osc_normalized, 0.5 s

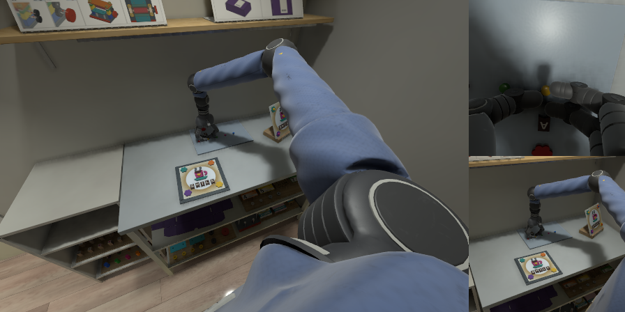R 891 -511 812, -1 0 -100, 33 94 0, 5, tips 0 -17 158, 15 13 161, -15 8 160. Camera 120 -62 1494, 54 -48 -69, -66 -75 0

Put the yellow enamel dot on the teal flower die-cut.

[-0.001, 0.000, 0.022, 0.000, 0.000, 0.000, 1.00, 0.000, 0.017, -0.004, 0.000, -0.013, -0.010, 0.000, -0.002, -0.003]
